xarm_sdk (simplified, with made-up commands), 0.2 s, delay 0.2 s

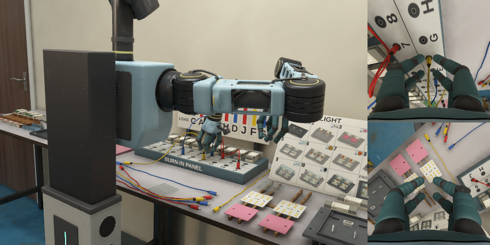R 361 -350 234, -17 12 -98, 58 82 0, 16, tips 19 -16 131, 19 16 131, -19 16 131, -19 -16 131. L 501 -40 101, 6 21 -98, -97 26 -1, 15, tips 19 16 131, 19 -16 131, -19 -16 131, -19 16 131. Base. Camera -658 -723 504, 80 56 -22, 58 -82 3
right.set_servo_cartesian([360.9, -350.4, 234.4, -179.9, -12.1, 144.8])
right.set_gripper_position(118)
right.move_thumb(18.6, -16.0, 131.4)
right.move_index(18.6, 15.7, 131.4)
right.move_middle(-18.6, 16.4, 131.1)
right.move_ring(-18.6, -15.9, 131.0)
left.set_servo_cartesian([501.2, -40.1, 101.1, -179.6, 12.7, -104.9])
left.set_gripper_position(117)
left.move_thumb(18.6, 15.9, 131.1)
left.move_index(18.6, -15.7, 131.1)
left.move_middle(-18.6, -16.3, 131.0)
left.move_ring(-18.6, 16.2, 131.3)
base.move(0.0, 0.0, 0.0)

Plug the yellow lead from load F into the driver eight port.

right.set_servo_cartesian([361.3, -319.0, 229.6, -180.3, -14.4, 144.4])
right.set_gripper_position(148)
right.move_thumb(18.6, -18.0, 131.4)
right.move_index(18.6, 17.7, 131.4)
right.move_middle(-18.6, 18.4, 131.1)
right.move_ring(-18.6, -17.9, 131.0)
left.set_servo_cartesian([491.8, -15.9, 188.8, -180.2, 11.2, -107.7])
left.set_gripper_position(122)
left.move_thumb(18.5, 15.6, 131.0)
left.move_index(18.6, -15.5, 130.7)
left.move_middle(-18.6, -15.9, 130.9)
left.move_ring(-18.6, 15.6, 130.9)
